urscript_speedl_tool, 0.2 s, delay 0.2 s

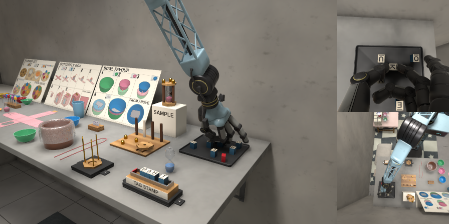R 199 387 919, 30 90 32, 79 -4 -61, 17, tips 0 -21 176, 30 91 178, 0 20 179, -30 -25 119. Base. Camera 423, 0 29 96, 100 1 0

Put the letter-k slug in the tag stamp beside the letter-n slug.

speedl(in_tool([0.013, -0.002, -0.085, 0.00, 0.00, 0.00]), a=5)
rq_move(251)
set_thumb([0.000, 0.000, 0.000])
set_index([0.000, 0.000, 0.000])
set_middle([0.000, 0.000, 0.000])
set_ring([0.000, 0.000, 0.000])
set_base([0.000, 0.000, 0.00])
